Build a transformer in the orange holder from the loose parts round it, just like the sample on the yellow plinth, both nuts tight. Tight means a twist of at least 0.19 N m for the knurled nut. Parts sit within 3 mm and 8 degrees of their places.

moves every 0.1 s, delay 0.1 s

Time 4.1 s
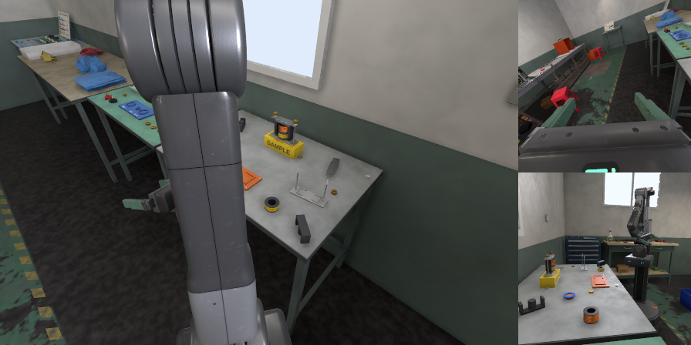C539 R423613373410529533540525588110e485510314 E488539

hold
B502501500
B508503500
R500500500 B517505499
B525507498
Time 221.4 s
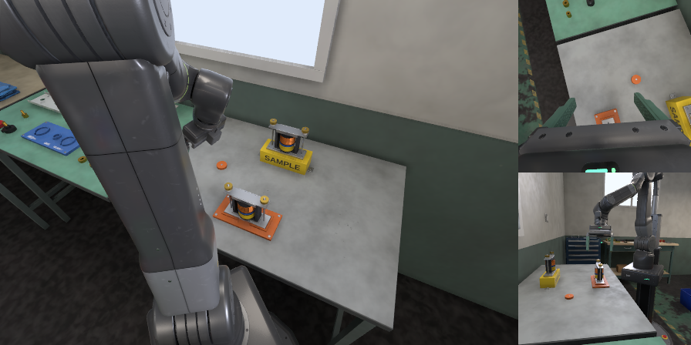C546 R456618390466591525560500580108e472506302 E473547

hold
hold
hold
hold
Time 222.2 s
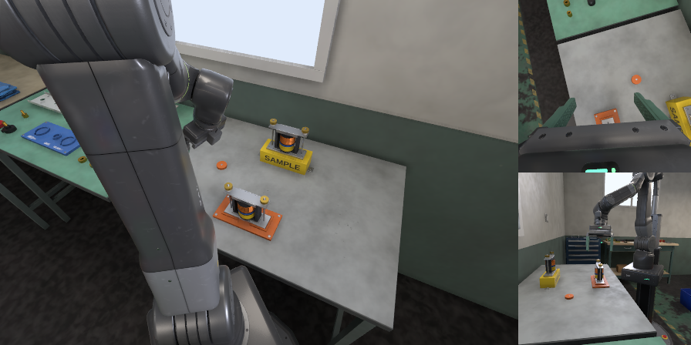C546 R456618390466591525559500581108e472506303 E473547

done
